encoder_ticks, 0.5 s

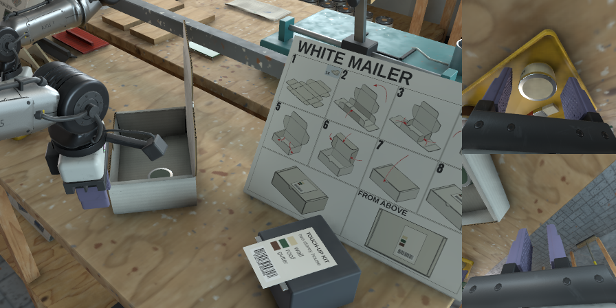R joints 54 58 -87 115 64 -70 44, 391 -262 133, -2 8 -100, 27 -96 -8, 24. L joints 24 27 -111 126 14 -93 36, 69 67 31, 0 0 -100, -96 -27 0, 70. Torso joints 543. Base. Camera 660 -738 604, -11 78 -62, 99 13 0
2665,2705,1055,3362,2774,1246,2553,24,2325,2353,785,3480,2204,994,2453,70,543,0,0,2048

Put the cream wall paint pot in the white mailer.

2665,2705,1055,3362,2774,1246,2553,24,2325,2353,785,3479,2204,995,2453,43,543,0,0,2048
